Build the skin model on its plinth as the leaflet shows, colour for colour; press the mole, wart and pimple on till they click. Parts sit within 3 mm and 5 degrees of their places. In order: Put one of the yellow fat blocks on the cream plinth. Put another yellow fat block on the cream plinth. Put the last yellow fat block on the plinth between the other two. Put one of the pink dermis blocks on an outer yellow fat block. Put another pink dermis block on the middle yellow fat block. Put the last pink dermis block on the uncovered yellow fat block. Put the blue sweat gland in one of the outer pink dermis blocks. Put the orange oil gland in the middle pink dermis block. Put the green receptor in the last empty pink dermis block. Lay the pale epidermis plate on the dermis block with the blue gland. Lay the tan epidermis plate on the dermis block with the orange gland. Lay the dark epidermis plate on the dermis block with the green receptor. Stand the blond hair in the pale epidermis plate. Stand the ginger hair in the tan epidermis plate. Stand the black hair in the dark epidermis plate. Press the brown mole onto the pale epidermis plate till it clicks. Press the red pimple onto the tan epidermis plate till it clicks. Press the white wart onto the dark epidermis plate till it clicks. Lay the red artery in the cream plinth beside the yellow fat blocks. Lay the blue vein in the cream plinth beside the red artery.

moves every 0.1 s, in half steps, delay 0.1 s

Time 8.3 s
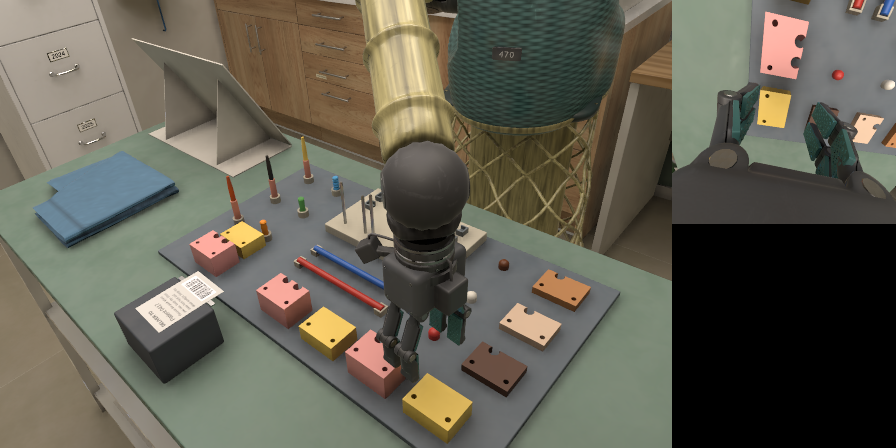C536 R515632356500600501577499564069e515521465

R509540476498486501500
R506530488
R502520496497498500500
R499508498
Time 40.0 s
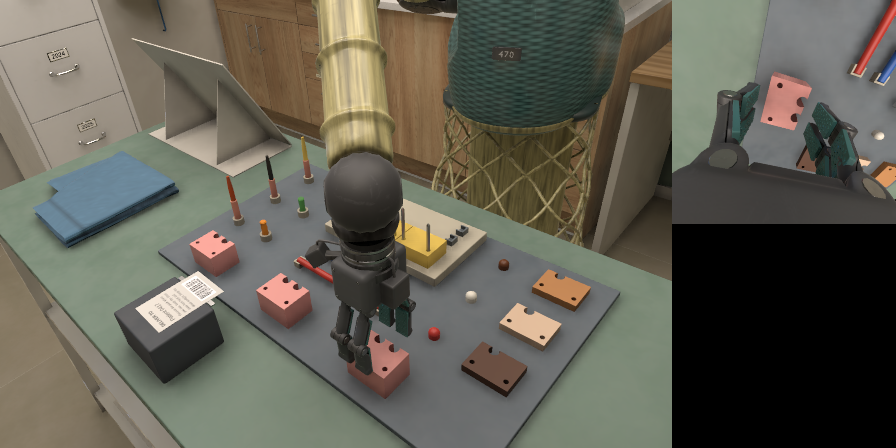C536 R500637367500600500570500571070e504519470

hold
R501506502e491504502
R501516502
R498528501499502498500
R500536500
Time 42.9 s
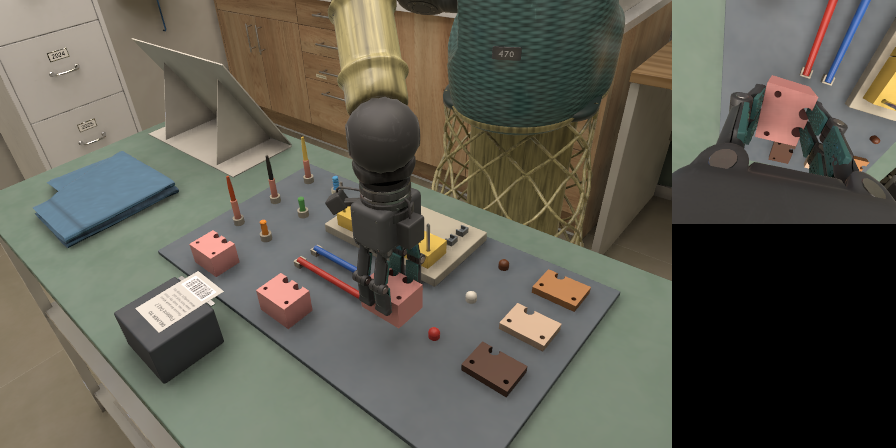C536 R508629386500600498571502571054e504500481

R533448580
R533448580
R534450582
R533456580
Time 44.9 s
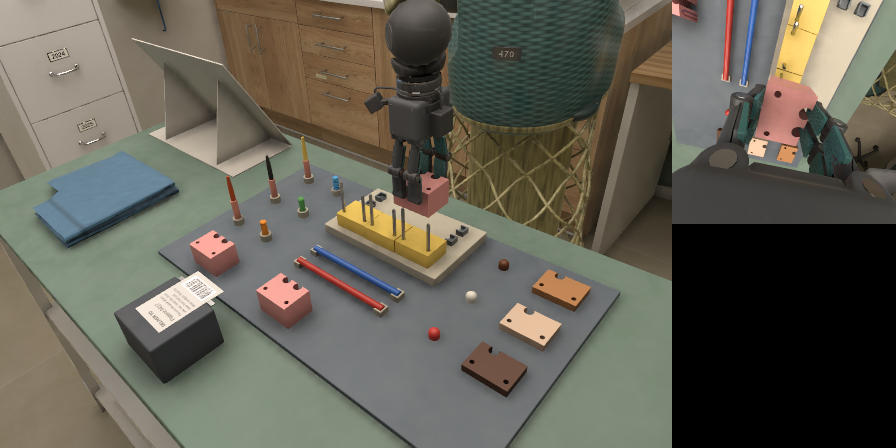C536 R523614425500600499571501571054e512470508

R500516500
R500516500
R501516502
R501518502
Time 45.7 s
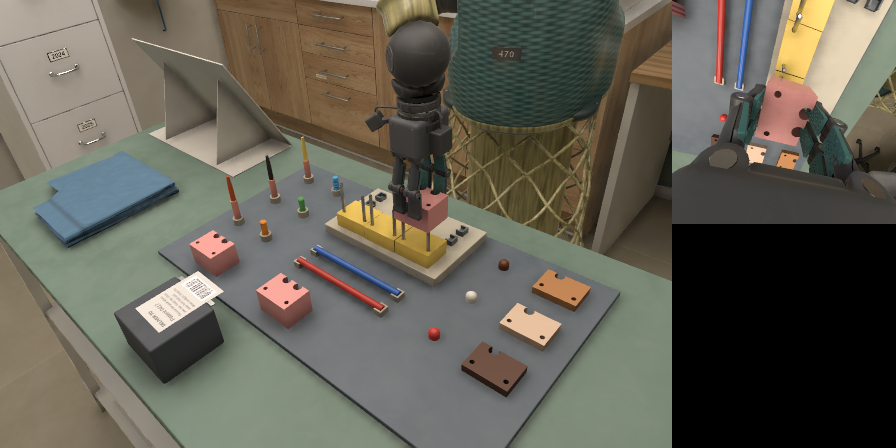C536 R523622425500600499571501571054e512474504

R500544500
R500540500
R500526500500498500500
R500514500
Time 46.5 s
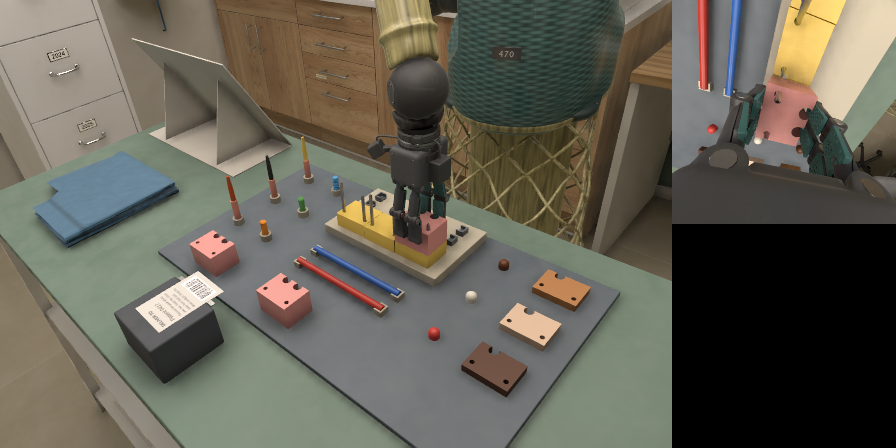C536 R523633425500600499570500571054e512479497

hold
R500500500500500500510
hold
hold
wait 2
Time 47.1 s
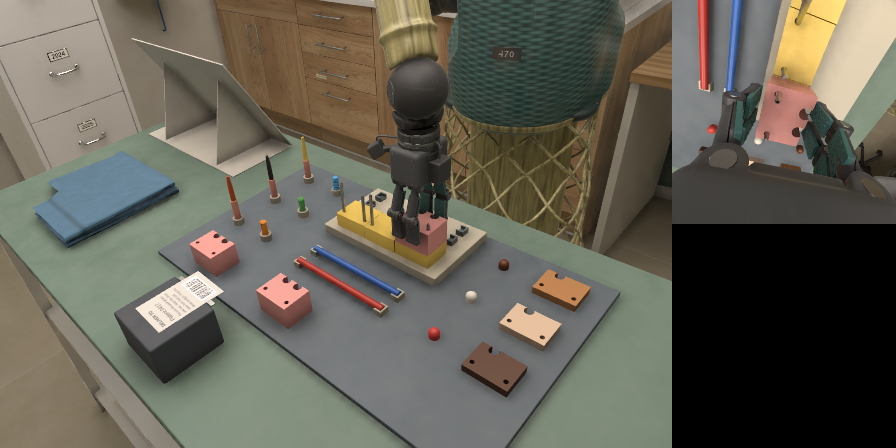C536 R523633425500600499570500571064e512479497

hold
R501488502
R500472500
R497448500
R489434496500500500506
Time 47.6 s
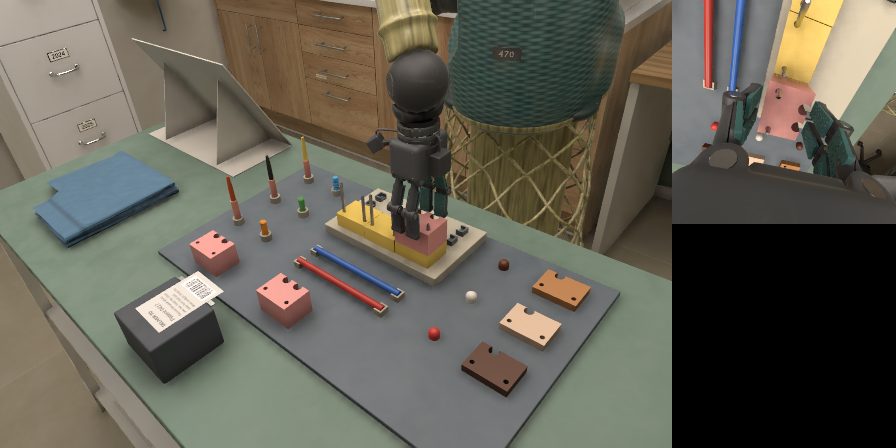C536 R523629425500600499570501571064e512478499

R464446485
R435470473
R418492467
R411504464e439534495
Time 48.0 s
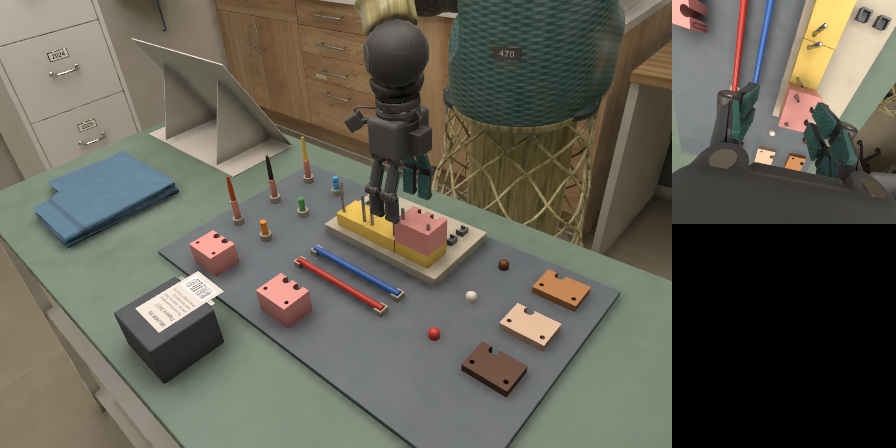C536 R510619420501600499570500571070e504476505

R409514465501500502500
R409524465
R410532463
R410534463
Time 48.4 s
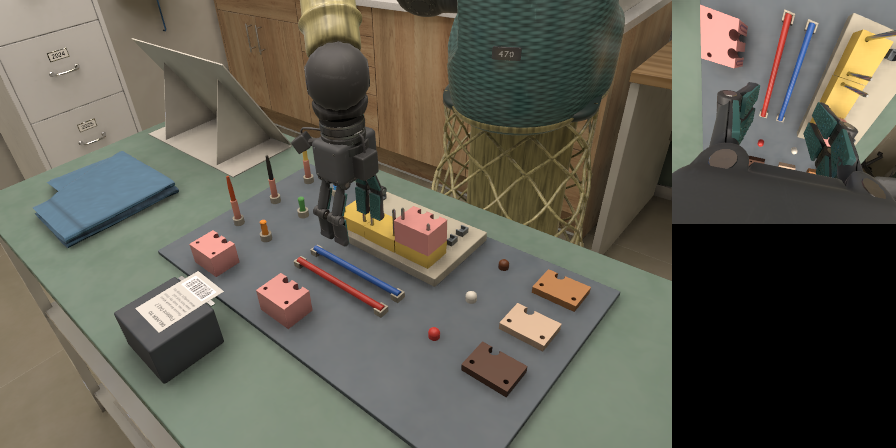C536 R490624412500600500570500571070e491486502

R411532464
R416528468
R428524471
R442522476
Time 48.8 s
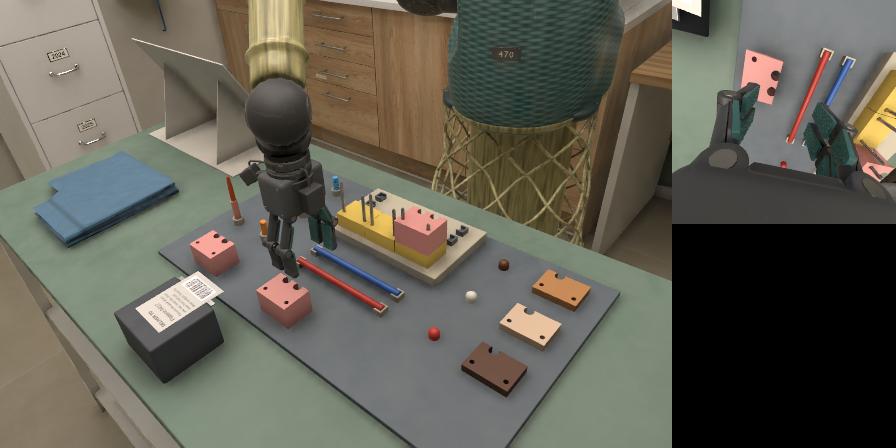C536 R474630406501600500570500571070e483495499

R457524482
R470528487
R485526494
R496518498500500500500
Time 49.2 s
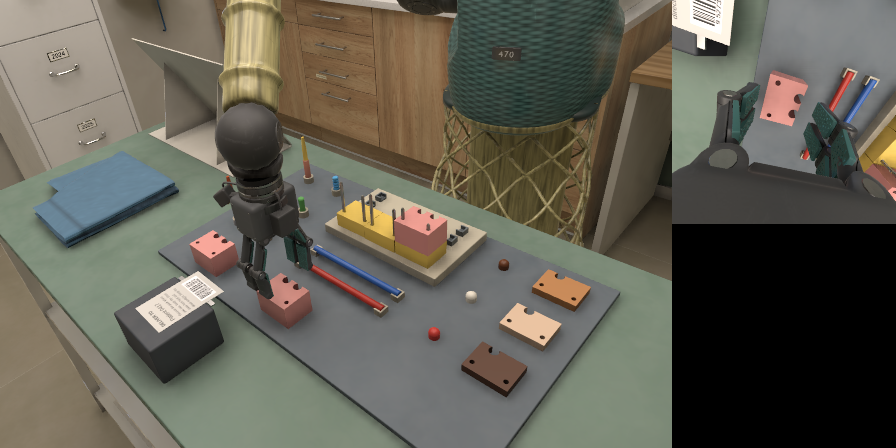C536 R465635402500600500570500571070e478503496

R501508502
hold
hold
hold
hold
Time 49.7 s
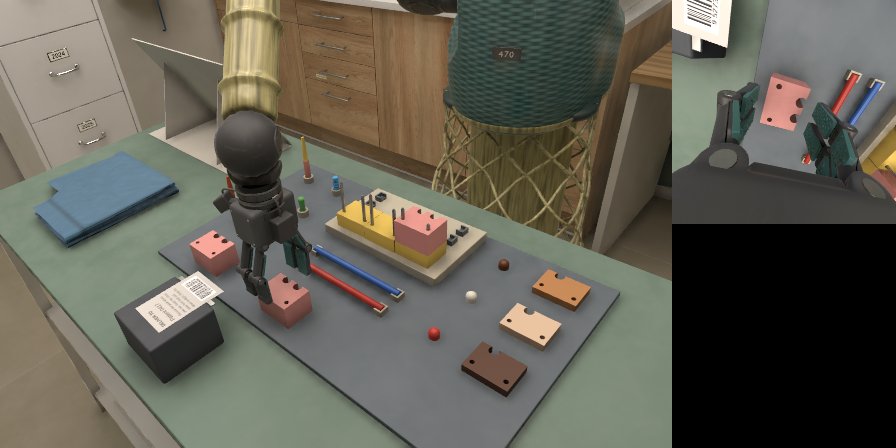C536 R465637402500600500570500571070e478504495

hold
R502508499
R502516499
R502528499
R500534497
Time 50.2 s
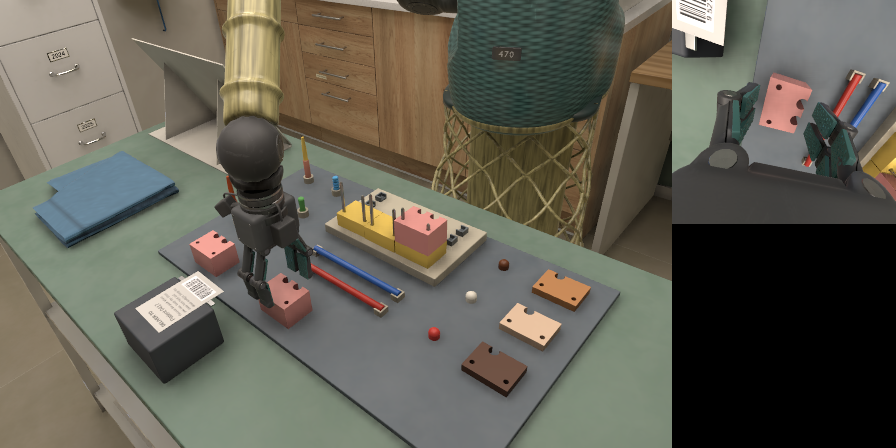C536 R465640402500600500570500571070e478505494

R502530499
R500520500
hold
hold
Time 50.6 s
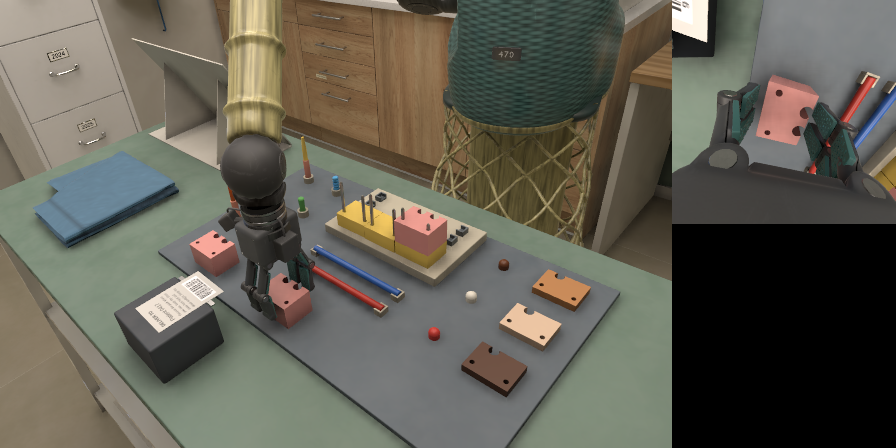C536 R465646402500600500570500571070e477509492

R502498499500500500474
hold
hold
hold
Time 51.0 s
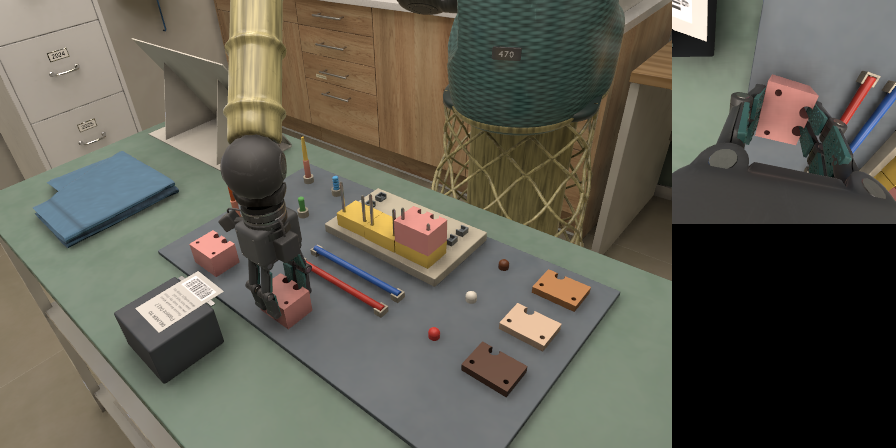C536 R465645402500600500570500571053e477509492

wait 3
R501486502
R506472505
R523456518
R542448533
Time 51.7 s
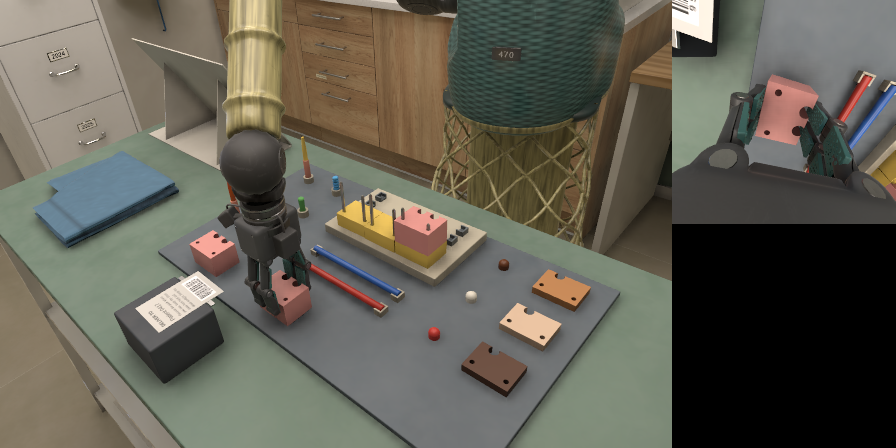C536 R466642403500600500570500571054e479505494

R558442544
R568442551
R572442556
R573442558
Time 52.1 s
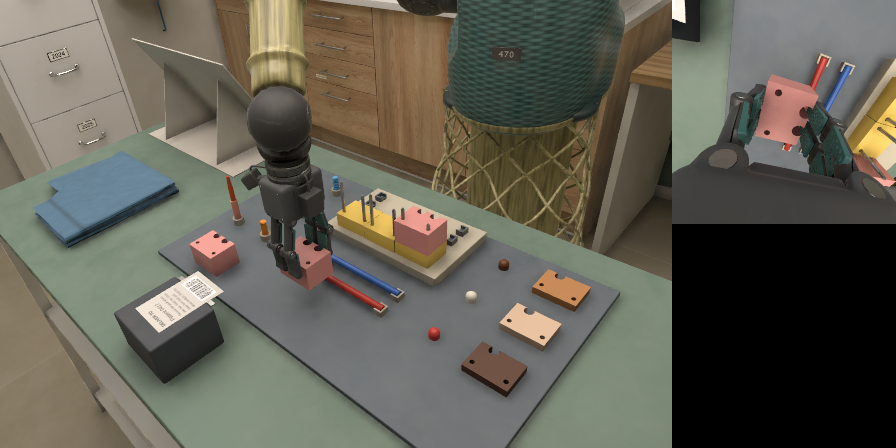C536 R477631411500600499570500571054e484493500

R575440557e534436549
R573442555e534440549
R572446556e537442547
R569452556e537448547
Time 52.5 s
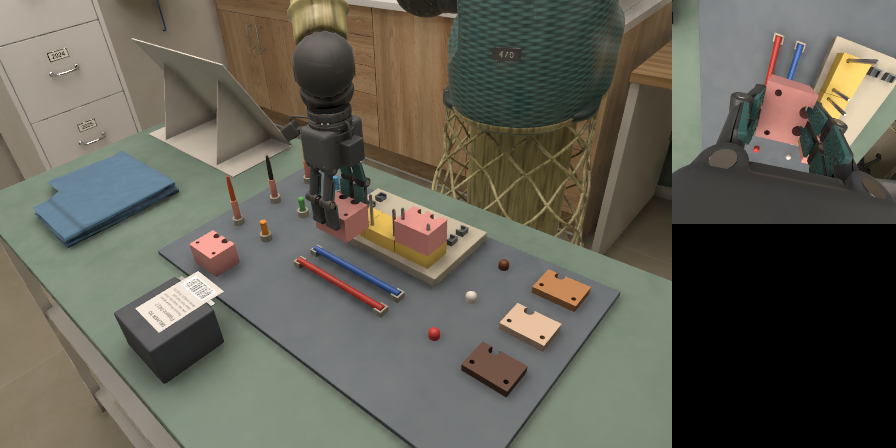C536 R493619423500600499570500571054e493478511

R563464548e533458538
R554476539e529470528
R540492530e522480516
R530506523e514490505
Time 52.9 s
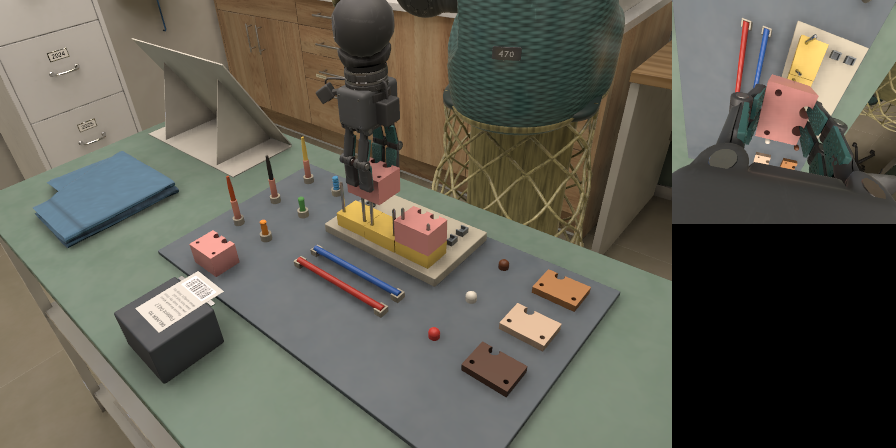C536 R506611434500600500570500571054e501468519

R517514512e506500495
R506516505e501504492
R501510502e498504494
Re499502498
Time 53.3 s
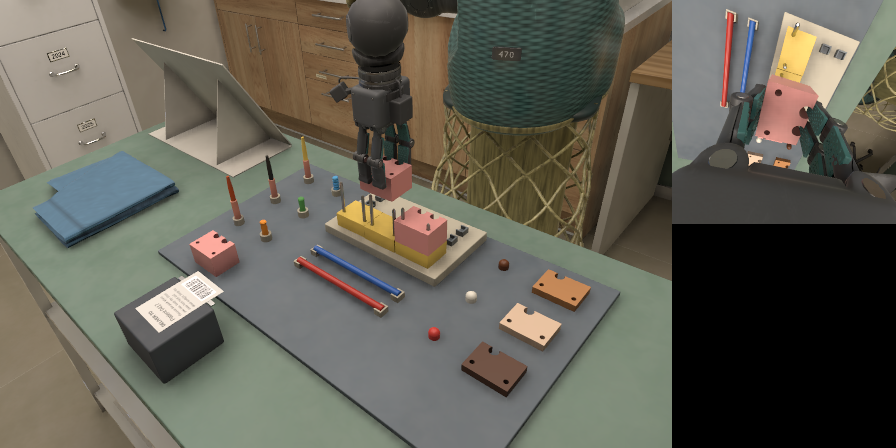C536 R511613437500600500570500571054e503468519

hold
hold
hold
hold
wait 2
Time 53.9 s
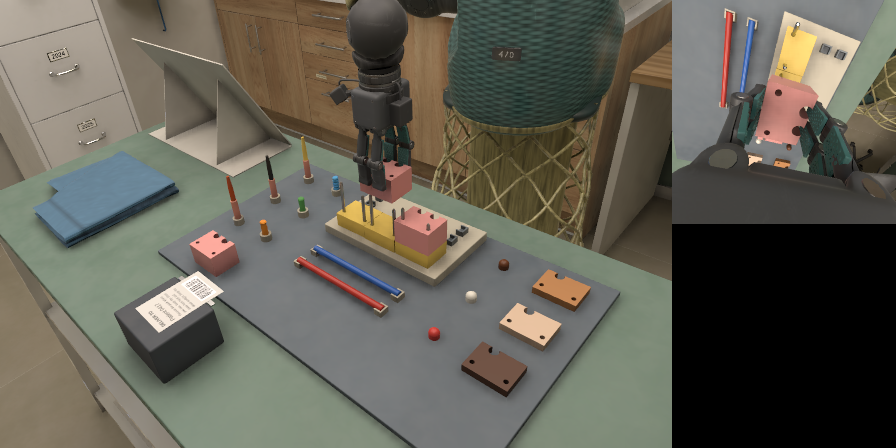C536 R510614437500600500570500571054e503468518

hold
R502500499
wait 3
R501506502
R502512503
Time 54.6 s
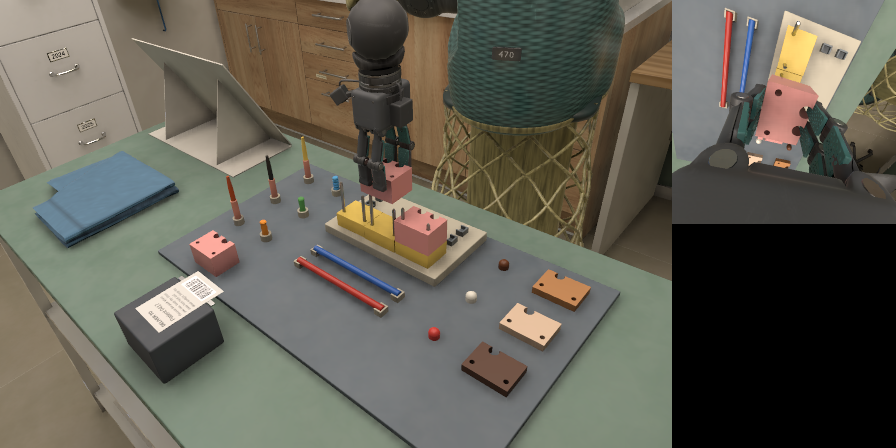C536 R511614437500600500570500571054e503468518

R501516502
R500516500
R500516500
R501516502
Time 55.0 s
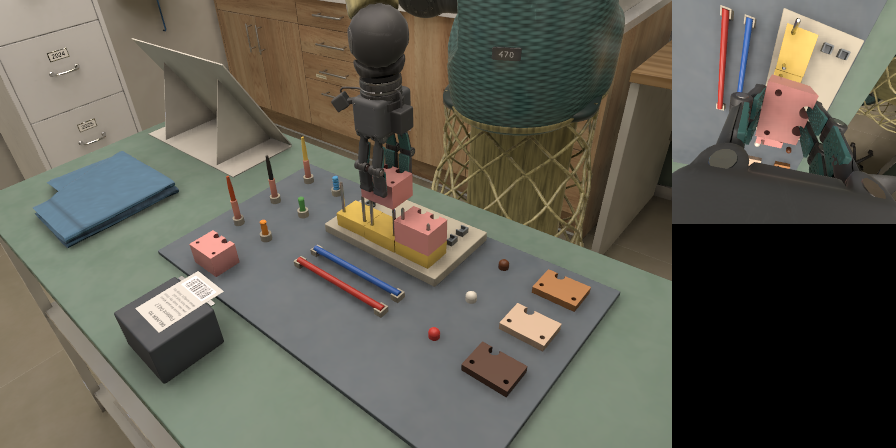C536 R511617437500600500570499571054e503469516

R501518502
R500522500
R500532500
R500542500
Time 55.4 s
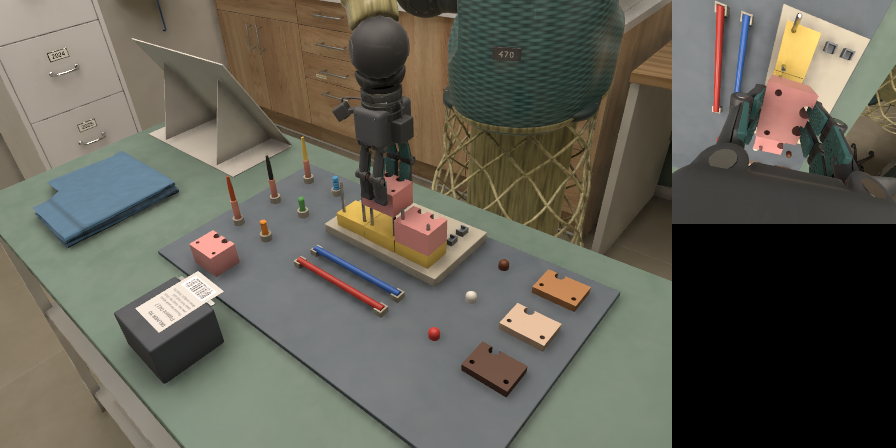C536 R511622437500600500570499571054e503471513

R502542499
R502538499
R502526499
R501516502
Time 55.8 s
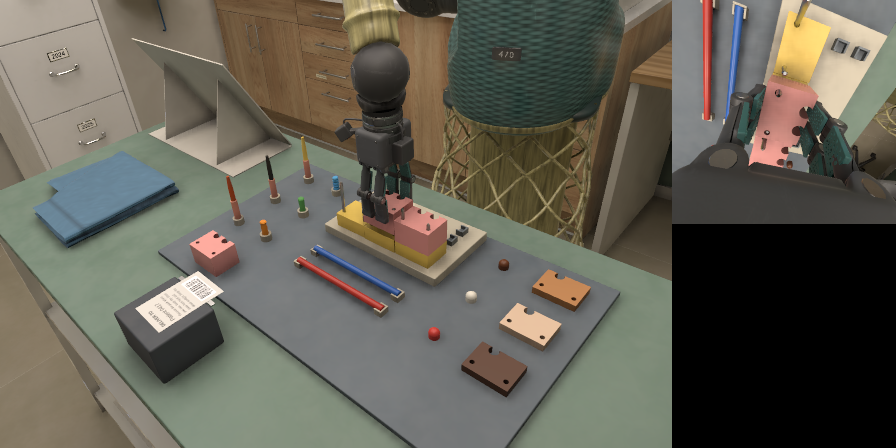C536 R511631437501600500570499571054e503476506

hold
hold
R500502500
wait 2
R500502500498500501510
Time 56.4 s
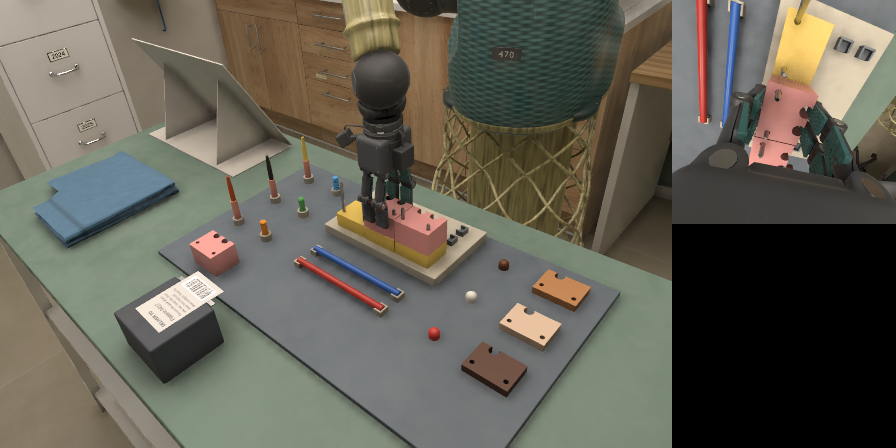C536 R511633437501600500570499571054e503477505

hold
hold
hold
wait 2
R500486500
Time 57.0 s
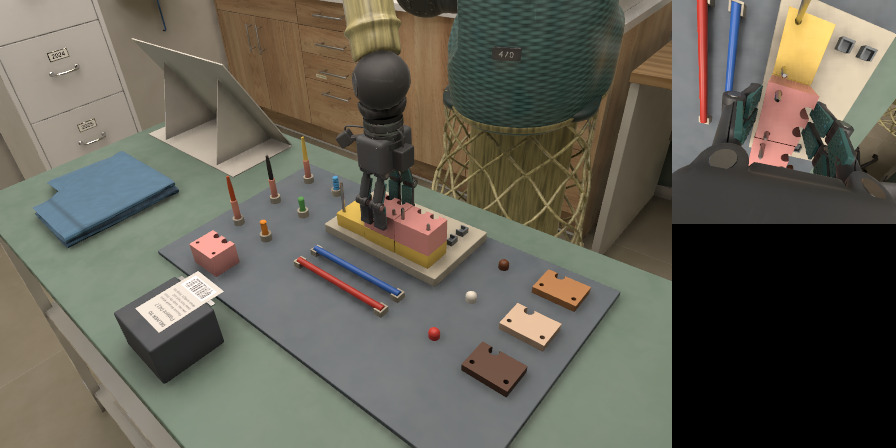C536 R511633437500600500570500571064e504477505

R497470500
R490454500
R476446501500500500506
R449452498
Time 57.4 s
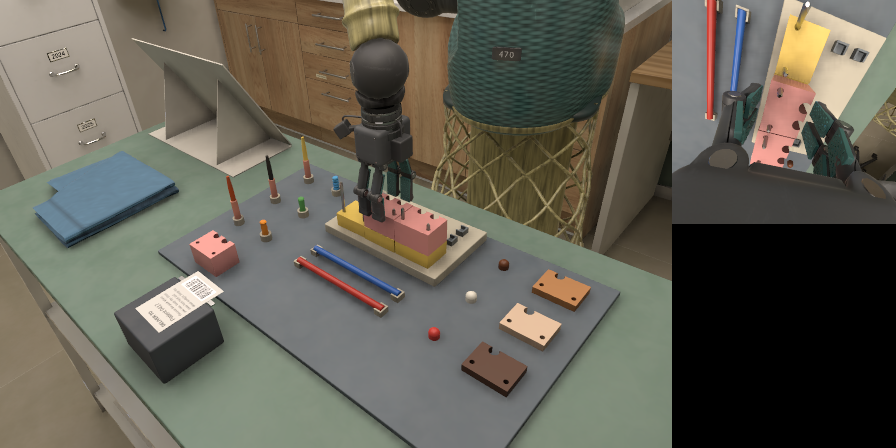C536 R510628437500600500570500571064e503474509

R424466499
R407482499
R399496498
R397510499
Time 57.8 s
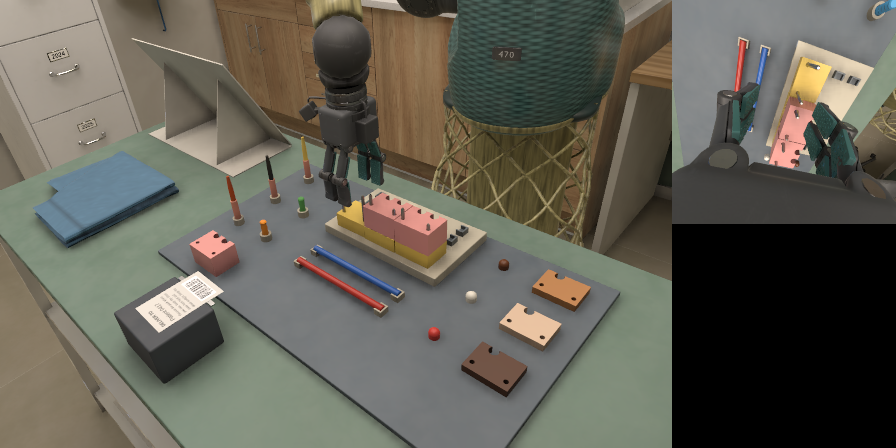C536 R492619437500600500570500571070e490474519

R396518498
R394524499
R396526498
R396526501
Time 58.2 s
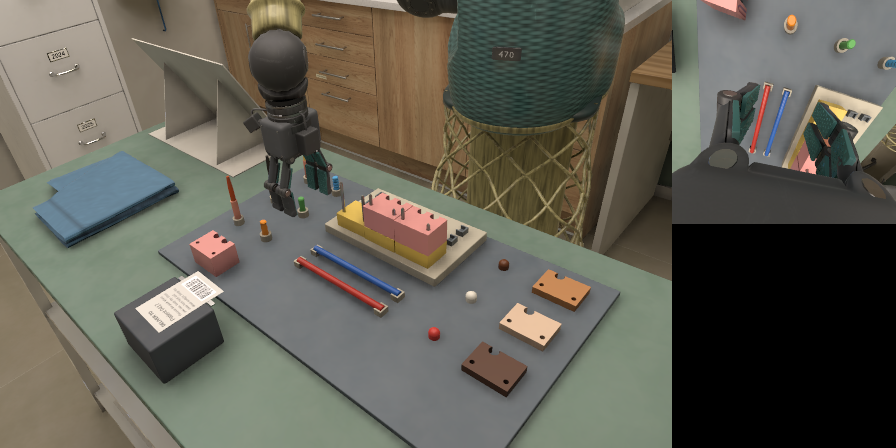C536 R468624437501600500570500571070e476482522

R397524499
R397526499
R400524497e446546508
R412522499
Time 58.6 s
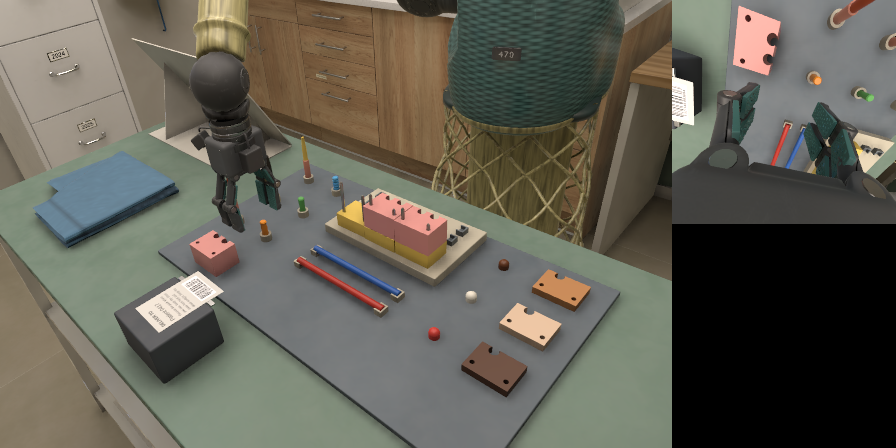C536 R448628437501600500570500571070e467489523

R427520499
R449520498
R466524498
R483524500
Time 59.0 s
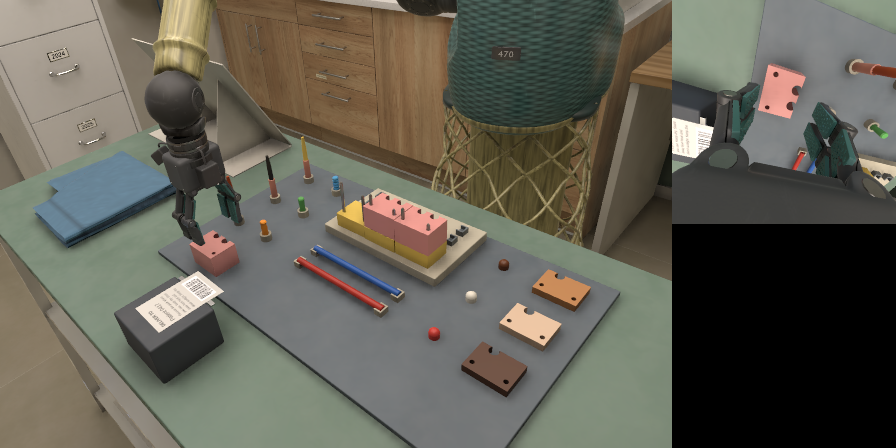C536 R431633437501600500570500571070e458498524

R494520502
R500510500
R502500499500502500500
hold
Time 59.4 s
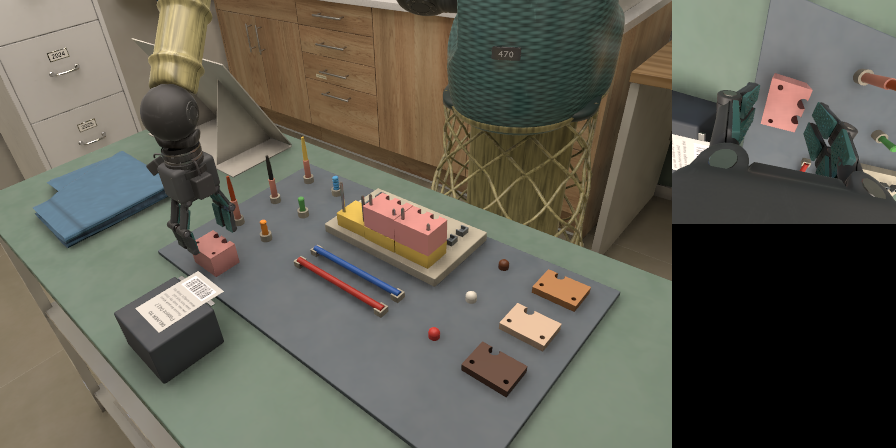C536 R429638437500600500570500571070e457501523

hold
hold
R503506500
R506516501
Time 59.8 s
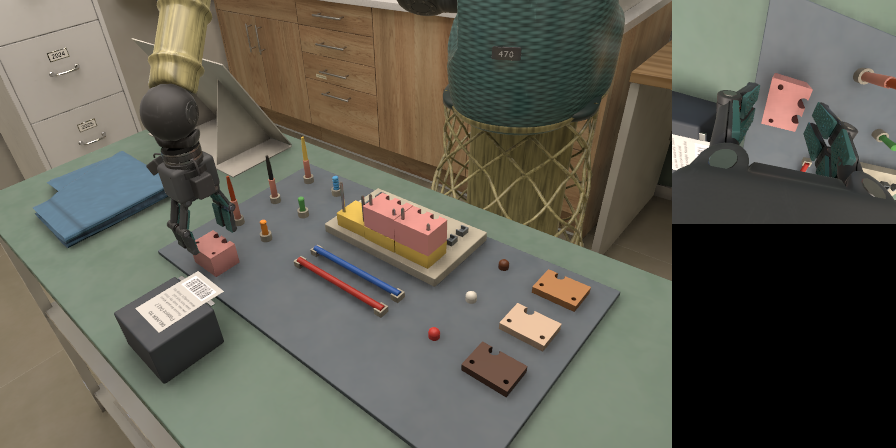C536 R429638437500600500571500571070e457501523

R504526499
R503532500
R501528502
R500518500
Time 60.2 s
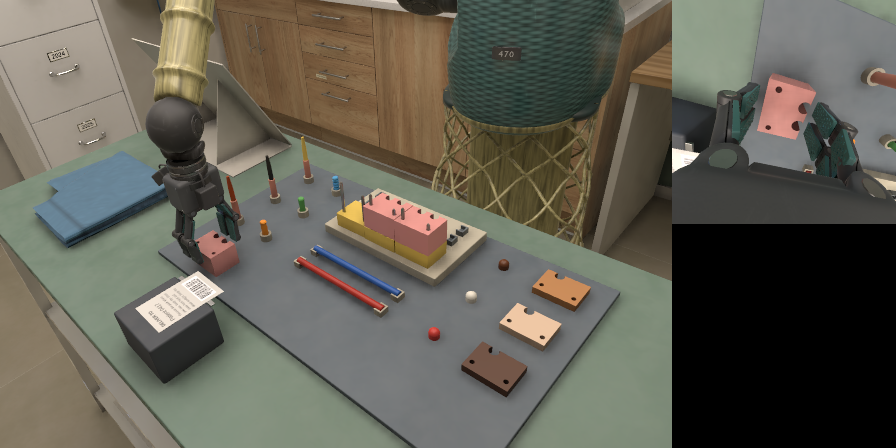C536 R429644437500600500571500571070e456503521

hold
hold
R503498500500500500474
hold
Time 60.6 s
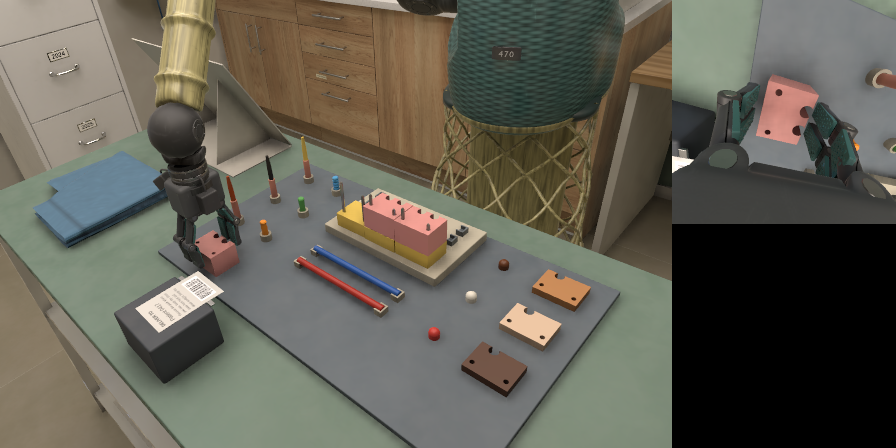C536 R429645437500600500571500571069e456504520

R500500500
hold
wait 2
R503488500
R507474502
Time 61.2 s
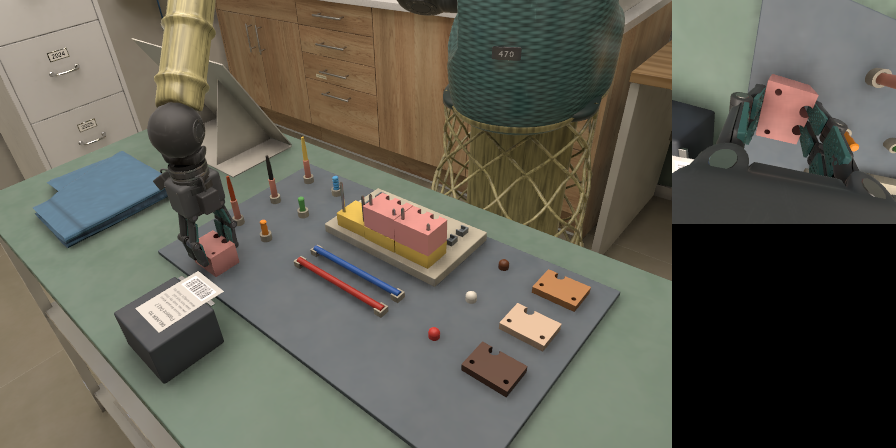C536 R429645437500600500571500571054e456504520

R528458504
R552450509
R575448514
R589448516
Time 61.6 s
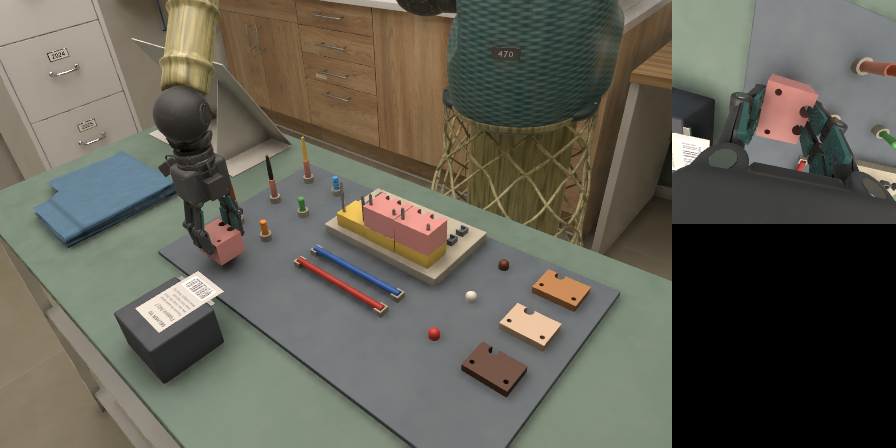C536 R435638438500600500571500571054e460498522

R595448517
R595450517
R593450518
R593450518e547450523
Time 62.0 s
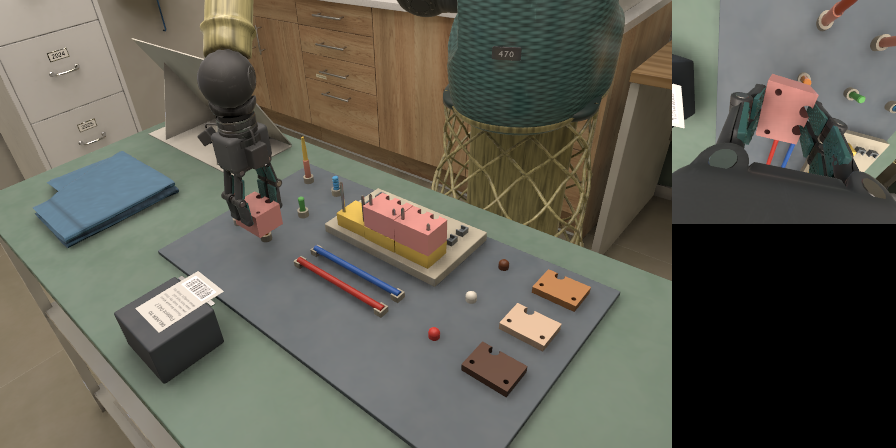C536 R457626442500600499571501571054e474481526

R595450517
R595452517
R595456517
R593462518
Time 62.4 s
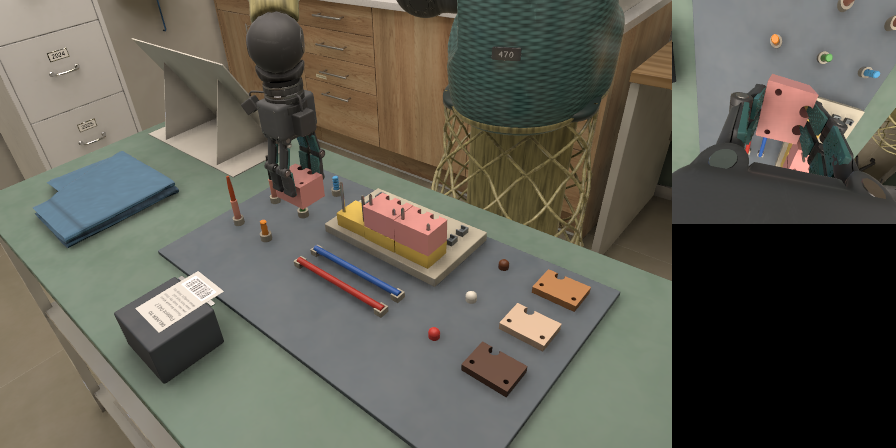C536 R475617446500600499571500571054e483473529

R581472515
R567482513
R552496509
R536508505
